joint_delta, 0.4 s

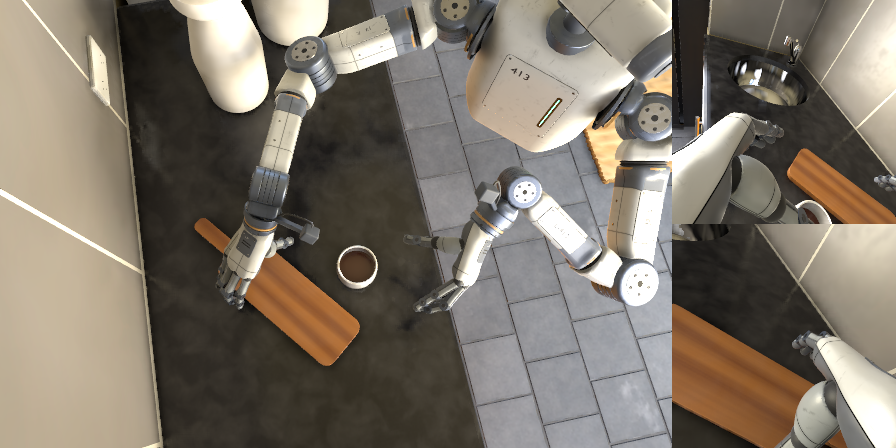R joints 68 45 -60 73 61 -63 33, 603 -243 52, 0 17 -99, 100 -9 -1, 96, tips 15 -31 112, 21 124 112, 4 125 113, -12 125 109, -29 120 89. L joints 63 30 -64 132 16 -97 139, 470 0 175, 53 -66 -54, -75 -66 7, 96, tips 15 12 123, 21 -106 124, 4 -106 125, -13 -107 122, -28 -104 102. Torso joints 576. Camera 698 -15 1109, -23 -15 -96, -55 83 0

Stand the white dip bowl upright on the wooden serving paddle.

R467573585368715550284500t501500500i500500500m500500499r500500500l500500500 L510396410364459582458500 T501
